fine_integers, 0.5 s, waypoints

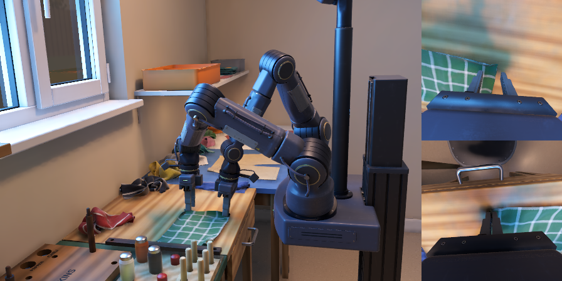R 346 39 779, 12 0 -99, 0 100 0, 3. L 479 27 791, 0 8 -100, 4 -100 -8, 40. Base. Camera 41 1355 1353, 25 -94 -23, -97 -25 -4
34642,3896,77916,-12,30200,-44,258,47874,2692,79057,-30627,-543,-16,4001,0,0,0

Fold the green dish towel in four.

34639,3897,77913,-11,30201,-43,549,47527,3541,77864,-30373,-126,40,4001,4,-4,-2
